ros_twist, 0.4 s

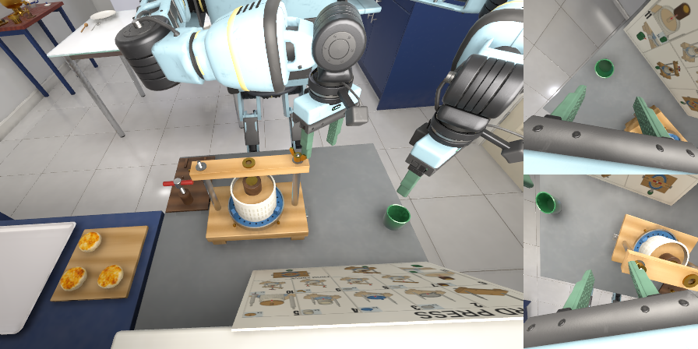R 477 56 988, -1 -1 -100, 46 -89 0, 56. L 549 248 933, 0 0 -100, 53 -85 0, 78. Base. Camera 829 -61 1340, -63 -2 -77, 7 99 -8

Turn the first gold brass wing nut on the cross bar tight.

right_twist: {linear: {x: 0.034, y: -0.049, z: 0.000}, angular: {x: 0.00, y: 0.00, z: 0.00}}
right_gripper: {position: 0.056}
left_twist: {linear: {x: 0.000, y: 0.000, z: 0.000}, angular: {x: 0.00, y: 0.00, z: 0.00}}
left_gripper: {position: 0.078}
cmd_vel: {linear: {x: 0.000, y: 0.000}, angular: {z: 0.000}}
